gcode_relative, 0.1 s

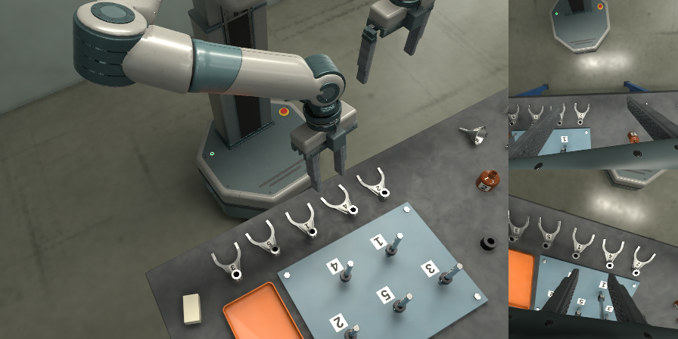R 627 -192 190, 22 0 -98, -4 100 -1, 55. L 520 46 300, 0 0 -100, 0 100 0, 128. Camera 940 -532 979, -46 24 -86, 56 83 -7

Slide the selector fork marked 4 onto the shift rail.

T1 G91 G1 X7.8 Y9.5 Z-18.4 A0.3 B-0.6 C0.2 S55.1
